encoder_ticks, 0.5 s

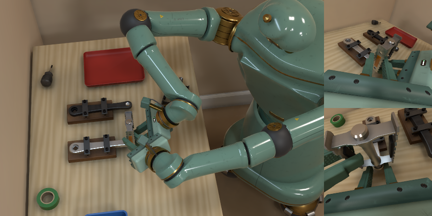R joints 141 36 -116 118 108 -121 166, 616 -248 842, 51 -51 -69, -71 -70 -1, 27. L joints 121 -19 -113 23 -18 75 77, 650 -235 897, -20 -91 -37, -98 21 1, 20. Torso joints 83. Camera 1229 377 2216, -44 -37 -81, -62 78 -2
3652,2454,733,3390,3275,672,3931,27,3425,1834,761,2306,1842,2905,2922,20,83

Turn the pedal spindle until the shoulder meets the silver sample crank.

3530,2729,894,3538,2974,974,3313,27,3530,2040,778,2829,1960,2371,3183,18,84
